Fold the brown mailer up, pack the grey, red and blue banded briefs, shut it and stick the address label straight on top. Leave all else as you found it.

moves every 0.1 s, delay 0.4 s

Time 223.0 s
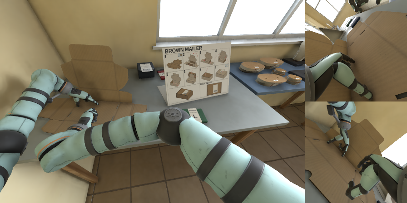C545 R441600314498590543496457590029t513510591i513568591m505536563e516559285 L412612350499600508402501482063t513512603i513410603m505463562e403575275 E497530

R500519501489500500500e501507500
R500514502
R500512502499500500500
R500510502 Lt506481505
R500505502 Lt506480505
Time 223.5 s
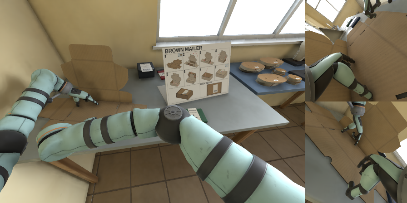C545 R440610307500599510496490599029t513510591i513568591m505536563e515557285 L412612350499600508402501482063t513512603i513411603m505463562e403575275 E497530

hold
hold
hold
R501501504
R501501506e500496501 Lt506482504
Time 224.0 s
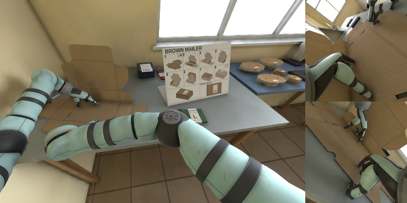C545 R440615307500600509496491600029t513510591i513568591m505536563e515560284 L412612351499600509402501482062t513511603i513411603m505463562e403575276 E497530

R501501506e499493501
R500501506e499494500
R500502506e500497500 Lt507482504
R501502507
R501502507t501501500
Rt500502500 L499514499
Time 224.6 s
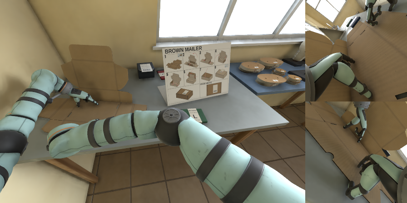C545 R441615309500600509496491600029t513510591i513568591m505536563e515558285 L412612351499600509402501482062t512511603i513411604m505463562e403575276 E497530

Rt500504500
hold
Rt500505499
Rt499506499
R500501505 Lt508482504
